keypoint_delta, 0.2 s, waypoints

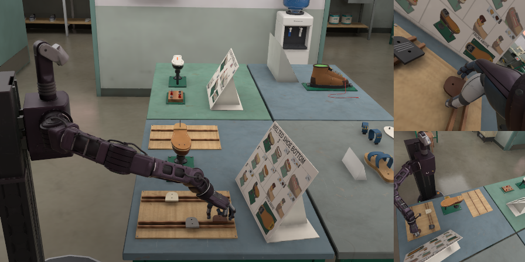R 102 951 1356, 2 100 5, 100 -2 0, 63, tips 13 2 105, 20 77 105, 5 77 105, -8 34 55, -18 32 50. Base. Camera 970, 1 41 91, 100 -2 0

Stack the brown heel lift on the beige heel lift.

R500505501495501500504500500t500500500i500500500m500500500r500500500l500500500 B500500500
